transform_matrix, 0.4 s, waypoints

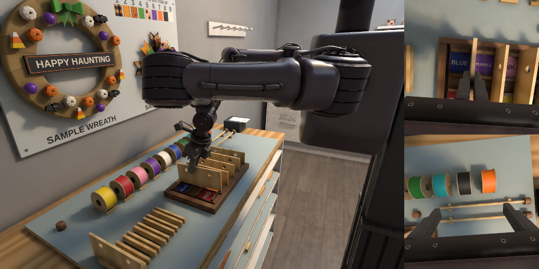R 604 -293 214, 37 0 -93, 0 -100 0, 110. L 472 111 109, 29 0 -96, 0 -100 0, 5. Base. Camera 72 709 527, 47 -80 -37, -87 -50 -3
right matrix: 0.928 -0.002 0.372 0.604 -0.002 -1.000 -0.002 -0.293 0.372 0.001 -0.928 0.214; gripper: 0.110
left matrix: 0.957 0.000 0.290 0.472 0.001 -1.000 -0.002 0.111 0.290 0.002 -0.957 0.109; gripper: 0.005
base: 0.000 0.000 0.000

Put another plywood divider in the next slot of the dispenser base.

right matrix: 0.928 -0.002 0.372 0.604 -0.002 -1.000 -0.003 -0.293 0.372 0.002 -0.928 0.214
left matrix: 0.958 0.000 0.287 0.474 0.000 -1.000 0.000 0.111 0.287 0.000 -0.958 0.098; gripper: 0.000
